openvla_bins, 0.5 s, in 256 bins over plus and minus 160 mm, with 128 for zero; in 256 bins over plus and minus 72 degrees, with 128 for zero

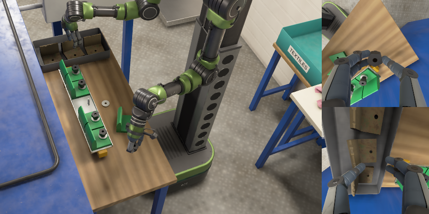R -446 -334 2071, -3 68 73, 63 59 -52, 46, tips 0 -32 145, 12 31 147, -12 31 147. L -108 159 1667, -10 61 79, -39 70 -60, 25, tips 0 22 145, 12 -19 146, -12 -21 146. Base. Camera 2438, 11 -61 -79

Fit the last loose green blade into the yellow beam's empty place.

179 194 80 130 114 110 94 128 128 128 128 128 128 128 128 128 128 128 128 128 128 128 21 128 128 128 128 128 128 128 128 128 128 128 128
